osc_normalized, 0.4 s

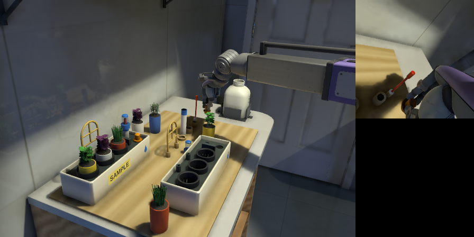R 840 -134 94, 0 0 -100, 84 -55 0, 8, tips 16 36 121, 24 59 122, 7 59 122, -9 29 71, -17 31 62. Camera 230 766 519, 59 -70 -41, -75 -66 3

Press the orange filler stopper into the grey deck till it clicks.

[-0.246, 0.255, 0.417, -0.004, -0.003, 0.073, 1.00, -0.009, -0.016, 0.006, 0.003, 0.013, 0.003, -0.001, 0.006, 0.007, 0.001, -0.002, -0.027, -0.004, 0.002, -0.015]
